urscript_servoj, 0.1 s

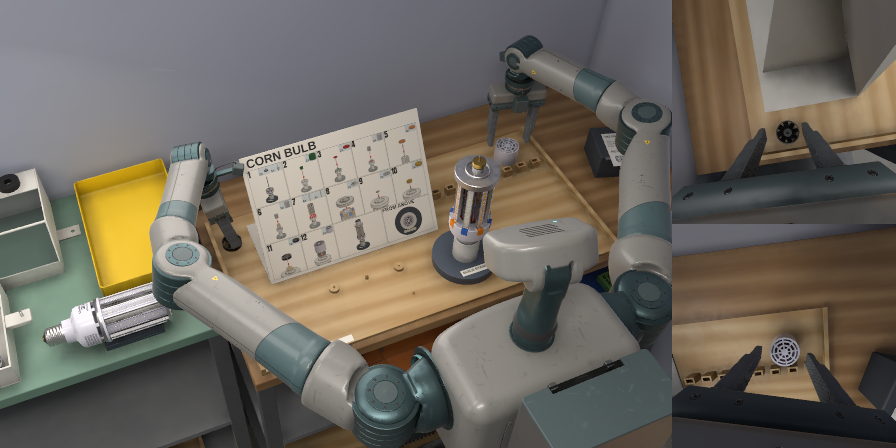R joints 96 41 -101 60 -83 87 -146, 748 -419 81, 0 0 -100, -27 -96 0, 81. L joints 95 36 -105 60 112 -77 -72, 760 313 50, 0 -22 -98, -100 4 -1, 65. Torso joints 571. Base. Camera -465 514 1468, 61 -23 -76, -38 -93 -2
servoj([1.6808, 0.7116, -1.7557, 1.0473, -1.4434, 1.5108, -2.5456]) # right
rq_move(94) # right
servoj([1.6591, 0.6288, -1.8351, 1.0413, 1.9461, -1.3427, -1.2563]) # left
rq_move(125) # left
set_torso([0.571])
set_base([0.000, 0.000, 0.0000])

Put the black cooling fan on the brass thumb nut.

servoj([1.6843, 0.7113, -1.7551, 1.0466, -1.4425, 1.5147, -2.5460]) # right
servoj([1.6484, 0.6420, -1.8580, 1.0721, 1.9434, -1.3081, -1.2153]) # left
set_torso([0.568])
